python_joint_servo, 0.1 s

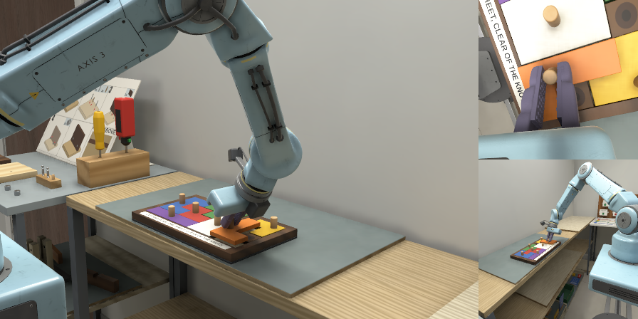R joints 41 53 31 105 7 42 50, 548 -59 58, 6 58 -81, 100 -9 0, 13. Torso joints 537. Base. Camera -116 -781 413, 66 71 -23, 73 -68 1
arm.servo_j([0.721, 0.931, 0.542, 1.839, 0.114, 0.736, 0.869])
arm.gripper.move(0.013)
torso.move(0.537)
base.move(0.000, 0.000, 0.000)

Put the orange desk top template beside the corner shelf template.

arm.servo_j([0.720, 0.937, 0.541, 1.838, 0.116, 0.731, 0.868])
arm.gripper.move(0.010)
